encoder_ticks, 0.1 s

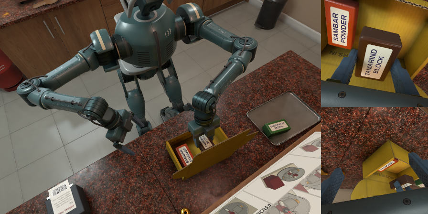R joints 96 72 -84 118 100 -69 -5, 445 -230 161, 30 40 -87, -79 62 1, 110. L joints 98 13 -95 80 84 -83 69, 550 15 115, 27 0 -96, -3 100 -1, 55. Torso joints 261. Base. Camera 778 -242 849, -52 19 -84, 41 91 -5
3141,2862,1090,3393,3185,1259,1994,110,3168,2199,969,2953,3006,1109,2830,55,261,0,0,2048

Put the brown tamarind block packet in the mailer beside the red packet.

3140,2862,1090,3394,3185,1260,1994,110,3165,2189,972,2944,3004,1117,2813,49,262,0,0,2048
